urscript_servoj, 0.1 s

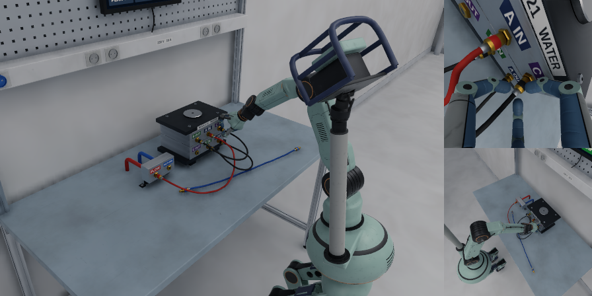R joints 17 15 104 48 14 6, 597 -148 139, 67 -6 -74, 29 -90 34, 27, tips 0 -21 133, 18 10 133, -19 11 133. Torso joints 201. Base. Camera -280 1257 1009, 46 -73 -51, -83 -55 4
servoj([0.2975, 0.2554, 1.8146, 0.8449, 0.2387, 0.1022])
rq_move(207)
set_thumb([0.000, -0.021, 0.133])
set_index([0.018, 0.010, 0.133])
set_middle([-0.019, 0.011, 0.133])
set_torso([0.201])
set_base([0.000, 0.000, 0.0000])

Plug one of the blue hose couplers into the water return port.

servoj([0.3001, 0.2481, 1.8235, 0.8555, 0.2394, 0.0900])
rq_move(208)
set_thumb([0.000, -0.022, 0.133])
set_base([0.000, 0.000, -0.0001])
